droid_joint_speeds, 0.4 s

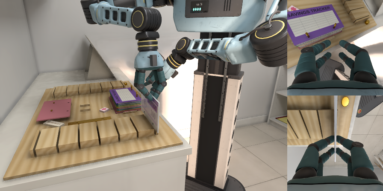R joints 74 42 -93 118 -111 76 118, 396 -86 928, 9 11 -99, -77 64 0, 0, tips 19 -6 130, 19 7 131, -19 6 131, -19 -6 131. L joints 54 0 -112 110 -161 51 -22, 174 -219 886, 6 -70 -71, -91 -34 25, 19, tips 19 18 131, 19 -18 131, -19 -18 131, -19 18 131. Torso joints 767. Base. Camera 894 213 1140, -79 -51 -34, -54 84 -2

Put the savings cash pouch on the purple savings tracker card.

[0.03, 0.51, 0.25, 0.04, 0.80, -0.06, -0.53, 1.00, -0.002, 0.000, 0.003, 0.000, 0.000, 0.000, 0.000, 0.000, 0.000, 0.000, 0.000, 0.000, 0.00, 0.00, 0.00, 0.00, 0.00, 0.00, 0.00, 0.82, 0.000, 0.000, 0.000, 0.000, 0.000, 0.000, 0.000, 0.000, 0.000, 0.000, 0.000, 0.000, 0.001, 0.000, 0.000, 0.000]
